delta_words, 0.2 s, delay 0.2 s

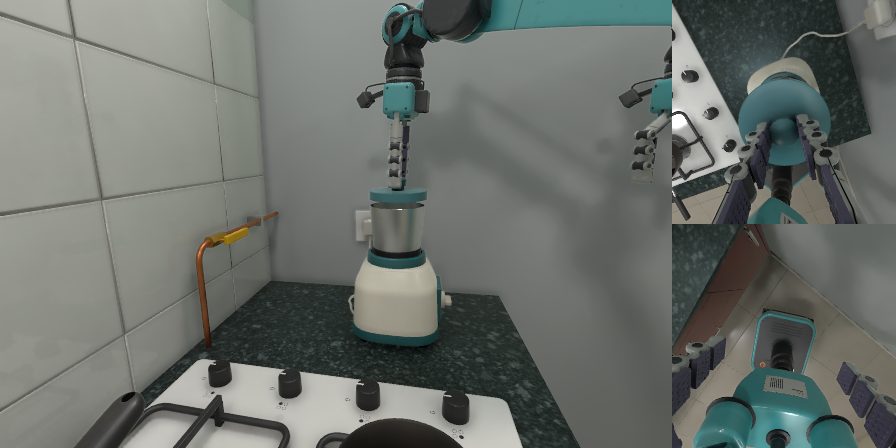R 565 60 573, 0 100 0, 98 0 19, 116. L 117 46 652, -5 100 2, 40 0 91, 29. Camera 361, -1 20 98, 100 3 0

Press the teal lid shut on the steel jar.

R right 0 tipaway 0 L left 1 down 3 tipaway 0 close 10
